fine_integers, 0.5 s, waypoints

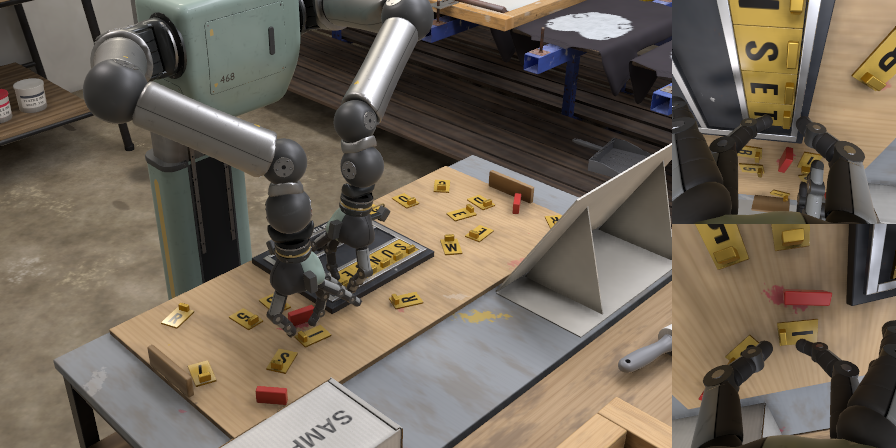R 583 -254 54, 0 5 -100, 14 99 5, 26, tips 0 -22 145, 23 102 129, 0 21 146, -23 103 129. L 530 -105 50, -7 -16 -99, 100 -2 -7, 27, tips 0 24 145, 23 -102 130, 0 -21 147, -23 -100 131. Base. Camera 1558 -1018 987, -65 57 -51, 67 74 -3
58277,-25388,5351,-2252,-31317,-773,2623,0,-2245,14451,2303,10211,12891,0,2148,14646,-2303,10262,12898,52989,-10481,5047,21894,21473,-2463,2680,0,2357,14521,2303,-10230,12952,0,-2093,14660,-2303,-10021,13135,0,0,0

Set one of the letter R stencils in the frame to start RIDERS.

58282,-25401,5345,-2253,-31315,-779,2678,0,-2259,14446,2303,10220,12881,0,2138,14652,-2303,10298,12954,53035,-10123,7480,21894,21474,-2462,2612,0,2333,14537,2303,-10278,12926,0,-2097,14658,-2303,-10261,12906,-4,-5,-2
